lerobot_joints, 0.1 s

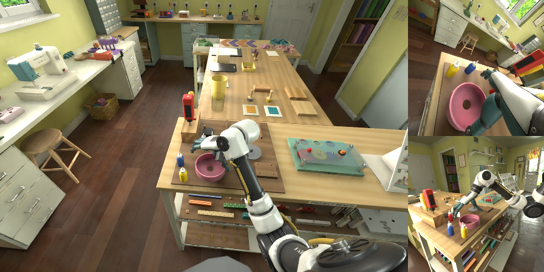R joints 15 15 118 34 -95 -17, 470 -227 70, 1 1 -100, 84 54 2, 96, tips 15 -34 109, 21 127 110, 4 127 111, -12 128 107, -29 120 89. Torso joints 390. Base. Head -23 42. Camera 75 -36 617, 67 -29 -69, -39 -92 0
{"j1.pos": 15.1, "j2.pos": 15.1, "j3.pos": 117.9, "j4.pos": 33.6, "j5.pos": -95.3, "j6.pos": -17.4, "grip.pos": 100, "thumb_x.pos": 14.7, "thumb_y.pos": -33.8, "thumb_z.pos": 109.2, "index_x.pos": 21.0, "index_y.pos": 127.1, "index_z.pos": 109.8, "middle_x.pos": 4.1, "middle_y.pos": 127.5, "middle_z.pos": 110.9, "ring_x.pos": -12.3, "ring_y.pos": 128.2, "ring_z.pos": 107.1, "little_x.pos": -29.2, "little_y.pos": 120.5, "little_z.pos": 88.8, "t1.pos": 390.5, "forward.pos": 0.0, "left.pos": 0.0, "turn_left.pos": 0.0, "pan.pos": -22.9, "tilt.pos": 42.4}

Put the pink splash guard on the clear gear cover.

{"j1.pos": 14.8, "j2.pos": 14.9, "j3.pos": 117.5, "j4.pos": 33.3, "j5.pos": -94.7, "j6.pos": -17.8, "grip.pos": 100, "thumb_x.pos": 14.8, "thumb_y.pos": -34.0, "thumb_z.pos": 109.1, "index_x.pos": 21.0, "index_y.pos": 126.9, "index_z.pos": 109.9, "middle_x.pos": 4.1, "middle_y.pos": 127.5, "middle_z.pos": 110.9, "ring_x.pos": -12.2, "ring_y.pos": 127.8, "ring_z.pos": 106.6, "little_x.pos": -29.8, "little_y.pos": 123.4, "little_z.pos": 85.3, "t1.pos": 390.5, "forward.pos": 0.0, "left.pos": -0.1, "turn_left.pos": 0.0, "pan.pos": -22.8, "tilt.pos": 42.4}
